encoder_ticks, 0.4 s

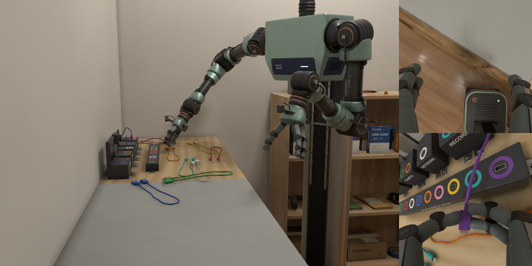R joints -46 75 96 49 -1 161, 418 -527 848, 70 9 -71, -46 -70 -55, 8, tips 0 -14 128, 12 10 130, -12 12 131. L joints -9 -1 136 -1 -102 89, 415 234 950, 41 0 -91, 0 -100 0, 126, tips 0 75 145, 12 -74 147, -12 -74 147. Torso joints 772. Base. Camera 1347 1128 1228, -55 -81 -17, -83 56 -1
1526,2902,3135,2611,2040,3879,8,0,-14,128,12,10,130,-12,12,131,1942,2034,3595,2035,882,3061,126,0,75,145,12,-74,147,-12,-74,147,772,0,0,2048

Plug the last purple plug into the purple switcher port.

1494,2906,3125,2747,2129,3742,0,0,5,116,12,-6,120,-12,-6,120,1941,2033,3594,2034,884,3060,126,0,75,145,12,-74,147,-12,-74,147,772,0,0,2048
